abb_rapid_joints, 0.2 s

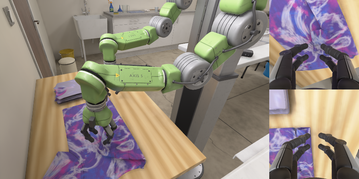R joints -16 -52 82 59 147 106 -25, 364 -119 61, 2 0 -100, -99 -12 -2, 22, tips 18 -18 147, 18 20 147, -18 20 147, -18 -20 147. L joints -5 -17 48 68 41 -119 17, 467 161 63, 4 -2 -100, -88 48 -5, 33, tips 18 25 147, 18 -24 147, -18 -24 147, -18 25 147. Torso joints 803. Base. Camera 465 533 518, -28 -78 -57, -94 33 1
T_ROB_R: MoveAbsJ [-15.5,-51.5,81.5,58.5,146.6,105.5,-24.5], vmax, fine, tool0;
T_ROB_R: g_MoveTo 21.6;
T_ROB_R: Set_thumb [18.4,-17.7,146.5];
T_ROB_R: Set_index [18.4,19.8,146.9];
T_ROB_R: Set_middle [-18.4,19.5,146.7];
T_ROB_R: Set_ring [-18.4,-19.9,146.9];
T_ROB_L: MoveAbsJ [-4.9,-16.8,48.0,67.8,41.1,-118.9,16.5], vmax, fine, tool0;
T_ROB_L: g_MoveTo 33.3;
T_ROB_L: Set_thumb [18.2,24.9,147.0];
T_ROB_L: Set_index [18.4,-24.4,146.5];
T_ROB_L: Set_middle [-18.4,-24.0,146.8];
T_ROB_L: Set_ring [-18.4,24.8,146.8];
Set_torso [802.6];
Set_base [0.0,0.0,0.0];

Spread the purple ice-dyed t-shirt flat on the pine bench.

T_ROB_R: MoveAbsJ [-15.5,-51.3,80.7,59.0,147.2,103.8,-23.8], vmax, fine, tool0;
T_ROB_R: g_MoveTo 8.3;
T_ROB_R: Set_thumb [18.4,-13.7,145.5];
T_ROB_R: Set_index [18.4,12.8,144.9];
T_ROB_R: Set_middle [-18.4,13.5,144.7];
T_ROB_R: Set_ring [-18.4,-12.9,144.9];
T_ROB_L: MoveAbsJ [-4.4,-14.2,47.2,65.6,40.8,-118.4,16.2], vmax, fine, tool0;
T_ROB_L: g_MoveTo 14.5;
T_ROB_L: Set_thumb [18.2,11.9,143.0];
T_ROB_L: Set_index [18.4,-6.4,140.6];
T_ROB_L: Set_middle [-18.4,-5.0,140.8];
T_ROB_L: Set_ring [-18.4,5.8,140.8];
Set_base [-0.1,0.2,0.0];
